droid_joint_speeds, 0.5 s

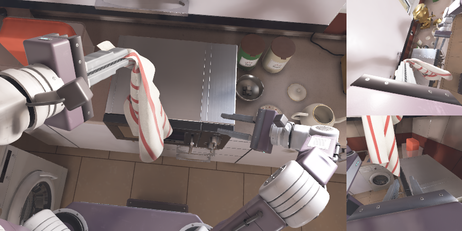R joints 43 37 98 52 88 28, 420 -231 1320, 23 85 -47, 97 -17 17, 35. L joints -35 -3 45 -5 86 -63, 384 4 1720, 70 -38 -61, -68 -8 -73, 3. Torso joints 918. Camera 158 -109 2122, 32 4 -95, 10 -99 0

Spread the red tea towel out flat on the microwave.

[-0.05, 0.02, 0.04, -0.03, 0.05, -0.06, 0.66, 0.31, -0.10, 0.18, 0.44, -0.10, -0.40, 1.00, 0.000]
